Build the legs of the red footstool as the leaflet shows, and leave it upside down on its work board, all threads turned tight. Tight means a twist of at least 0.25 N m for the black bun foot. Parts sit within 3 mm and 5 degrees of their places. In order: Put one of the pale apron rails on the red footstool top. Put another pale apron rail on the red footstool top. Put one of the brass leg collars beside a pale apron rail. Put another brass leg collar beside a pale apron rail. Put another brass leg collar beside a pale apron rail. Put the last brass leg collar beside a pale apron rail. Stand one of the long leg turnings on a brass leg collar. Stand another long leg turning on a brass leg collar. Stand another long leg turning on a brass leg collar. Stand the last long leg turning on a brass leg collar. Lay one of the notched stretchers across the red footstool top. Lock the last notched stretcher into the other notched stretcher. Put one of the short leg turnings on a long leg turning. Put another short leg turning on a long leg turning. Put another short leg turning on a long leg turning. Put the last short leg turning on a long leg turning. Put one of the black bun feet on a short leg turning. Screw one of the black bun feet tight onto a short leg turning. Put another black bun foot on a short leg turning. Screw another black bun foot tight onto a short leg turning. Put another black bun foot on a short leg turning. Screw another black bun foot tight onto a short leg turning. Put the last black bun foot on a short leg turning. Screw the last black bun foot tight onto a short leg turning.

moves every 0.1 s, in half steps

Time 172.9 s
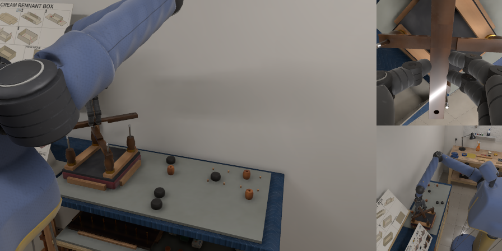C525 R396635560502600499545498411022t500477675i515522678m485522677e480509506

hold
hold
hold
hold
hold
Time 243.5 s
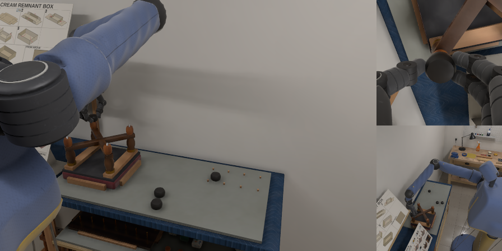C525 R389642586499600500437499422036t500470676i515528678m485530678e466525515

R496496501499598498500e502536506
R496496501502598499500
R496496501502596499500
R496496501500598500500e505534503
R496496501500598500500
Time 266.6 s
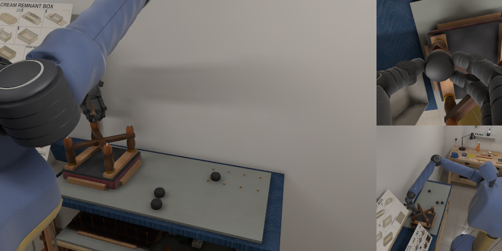C525 R389643586499600500579501439036t500468676i515527677m485527677e456506513

R502498499502596499500
R502498499502596499500
R503496500500594500500
R503498500500594500500
R502498499502594499500e514540507
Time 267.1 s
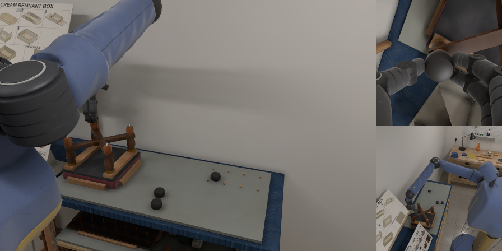C525 R389643586499600500502500400036t500469676i515527677m485527677e463518515

R502496499502596499500
R503498497500590500500e505520503
R503496497500578500500
R503496497502572499500e503516503
R503498497502570499500e496500501
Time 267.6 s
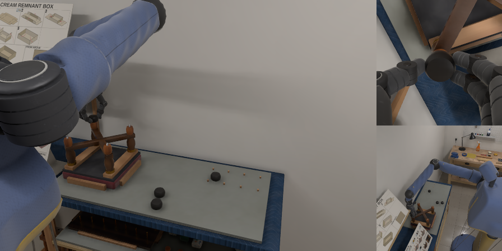C525 R389643586499600500429500429036t500470676i515528678m485528677e466523515

R502498496502570499500
R502496496502570499500t500519494i500485496m500485496e495510504
R502496496500570500500e497506503
R502498496499570498500e493496501
R500498494500570497500e489494502
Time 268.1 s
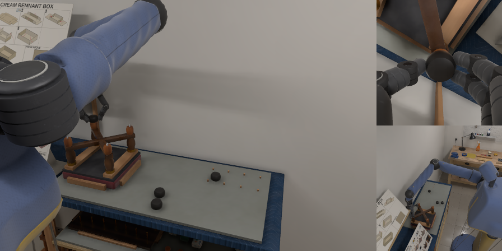C525 R389643586499600500401499488036t500470676i515529678m485529678e466523515

R499496496500570497500
R499496496500570500500e494502502
R500498497500570500500e493496501
R499498496500570497500
R499496496500572497500e490502504
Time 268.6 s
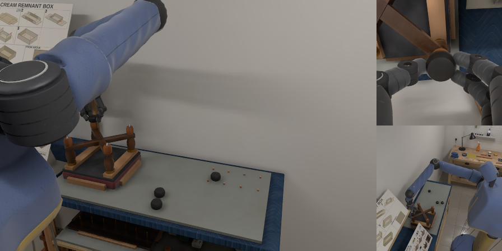C525 R389643586499600501411499546036t500471676i515529678m485529678e466524515

R500498497499572498500e489494502
R497498497500572500500
R499496498500570500500e493506504
R499496498499570498500e489496502
R499498498499554498500
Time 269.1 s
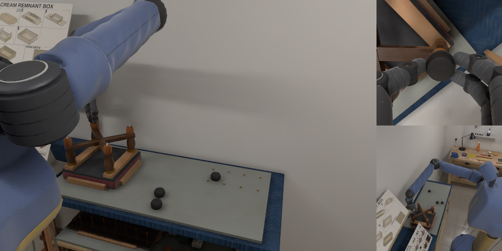C525 R389643585499600501464499593036t500471676i515529678m485528678e466523515

hold
hold
R497498497500498500500
hold
hold
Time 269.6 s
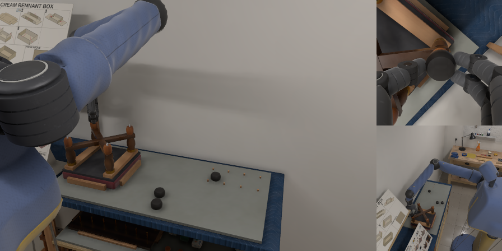C525 R389643585499600501472499596036t500470676i515529678m485528678e467524515

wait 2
Rt500509497i500492498m500492498
R496500498t500501500i500499500m500499500
Rt500499500i500501500m500501500
Rt500498500i500503500m500503500
Rt500497500i500503500m500504500
Rt500494500i500506500m500506500
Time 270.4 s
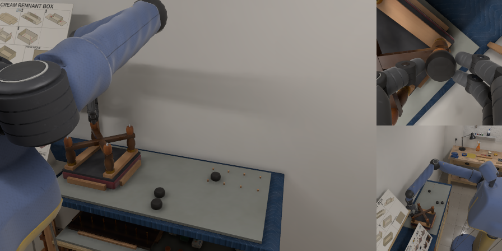C525 R389643585499600500472499596043t500467677i515533678m485532678e466524515

Ri500504500
hold
hold
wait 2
R496478498
R497456497500498500500e496474495
